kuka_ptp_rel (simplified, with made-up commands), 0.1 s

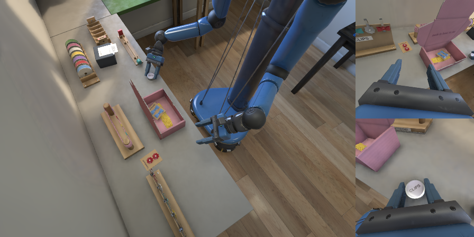R joints 24 -4 86 50 -60 104, 515 -246 801, 64 44 -63, 57 -82 0, 49. L joints 26 -5 113 45 -75 125, 522 263 959, 71 -41 -57, -50 -86 0, 67. Torso joints 723. Base. Camera 733 470 1672, -21 -39 -89, -86 52 -2

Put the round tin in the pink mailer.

R: PTP_REL {A1 0.00, A2 0.10, A3 -0.05, A4 -0.10, A5 -0.17, A6 0.23}
R: GRIP(43.5)
